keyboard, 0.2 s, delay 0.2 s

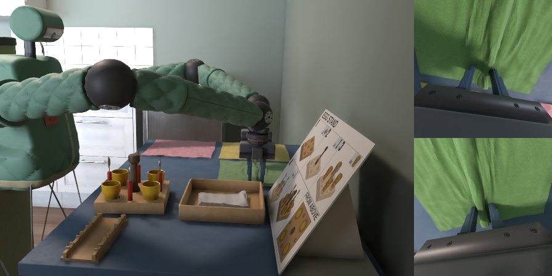R 164 406 1218, 0 100 0, 99 0 -10, 27. L 186 406 1417, 0 100 0, -100 0 10, 36. Base. Camera 419, 0 22 98, 100 -2 0

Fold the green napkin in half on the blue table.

R> d1 r1 s1 x8 L> x16
